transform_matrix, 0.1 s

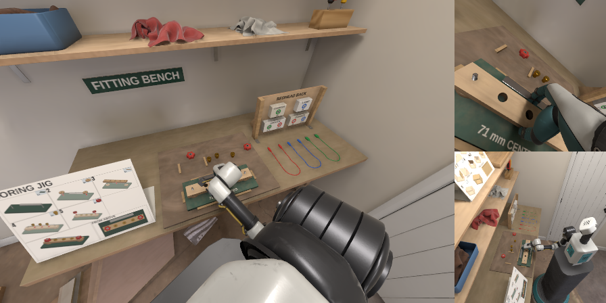R 379 -308 56, 0 -2 -100, 92 -39 1, 48, tips 15 14 125, 23 76 125, 6 76 125, -10 43 55, -22 42 51. Base. Head -42 46. Camera 49 -58 699, 51 -47 -72, -68 -74 0
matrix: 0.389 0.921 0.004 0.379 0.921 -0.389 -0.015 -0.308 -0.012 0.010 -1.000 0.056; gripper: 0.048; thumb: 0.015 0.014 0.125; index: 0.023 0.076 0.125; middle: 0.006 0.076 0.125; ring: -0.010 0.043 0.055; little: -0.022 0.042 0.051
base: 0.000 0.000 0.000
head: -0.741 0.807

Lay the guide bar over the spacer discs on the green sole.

matrix: 0.389 0.921 -0.003 0.378 0.921 -0.389 -0.008 -0.307 -0.008 0.001 -1.000 0.054; gripper: 0.033; thumb: 0.016 0.033 0.121; index: 0.023 0.067 0.123; middle: 0.006 0.066 0.123; ring: -0.010 0.044 0.055; little: -0.021 0.041 0.051
